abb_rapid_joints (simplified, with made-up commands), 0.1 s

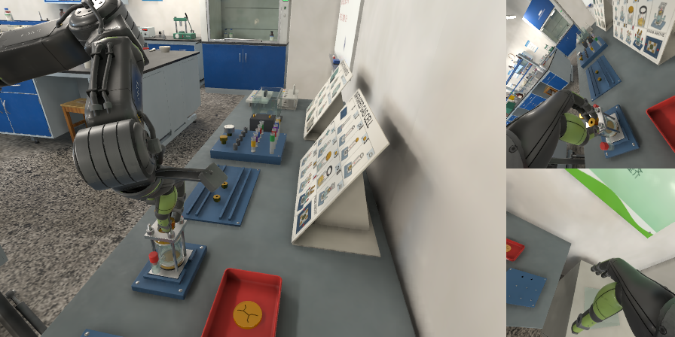R joints 117 37 -76 95 83 -98 56, 502 -149 423, 0 0 -100, 100 0 0, 96, tips 15 -12 123, 21 106 124, 4 106 125, -13 107 122, -28 104 102. L joints 106 22 -122 77 102 -110 157, 486 242 146, -14 4 -99, 37 -92 -9, 10, tips 15 -34 124, 23 -59 125, 6 -60 125, -10 -43 56, -22 -42 51. Torso joints 449. Base. Camera 787 -55 467, -38 79 -48, 90 44 1
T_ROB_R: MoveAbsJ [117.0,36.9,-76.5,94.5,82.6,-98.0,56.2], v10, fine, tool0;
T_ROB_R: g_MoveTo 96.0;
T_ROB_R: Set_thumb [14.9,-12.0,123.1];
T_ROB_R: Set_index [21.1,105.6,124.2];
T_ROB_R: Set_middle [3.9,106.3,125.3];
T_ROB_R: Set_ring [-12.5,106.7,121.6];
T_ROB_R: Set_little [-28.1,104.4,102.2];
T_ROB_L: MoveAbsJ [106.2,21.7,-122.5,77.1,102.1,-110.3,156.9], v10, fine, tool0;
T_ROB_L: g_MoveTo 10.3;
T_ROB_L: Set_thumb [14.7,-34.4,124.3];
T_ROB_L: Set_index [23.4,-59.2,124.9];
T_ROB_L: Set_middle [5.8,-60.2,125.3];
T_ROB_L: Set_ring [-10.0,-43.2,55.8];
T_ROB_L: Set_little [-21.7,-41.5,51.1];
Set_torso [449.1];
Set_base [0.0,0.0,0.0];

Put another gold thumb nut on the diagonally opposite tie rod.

T_ROB_L: MoveAbsJ [105.8,21.6,-122.5,76.9,101.8,-110.0,157.0], v30, fine, tool0;
T_ROB_L: g_MoveTo 0.0;
T_ROB_L: Set_thumb [15.6,-51.3,118.2];
T_ROB_L: Set_index [22.0,-51.6,122.2];
T_ROB_L: Set_middle [5.3,-51.6,121.4];
T_ROB_L: Set_ring [-10.1,-43.5,55.6];
T_ROB_L: Set_little [-21.3,-41.5,51.1];
Set_base [0.0,-0.1,0.0];
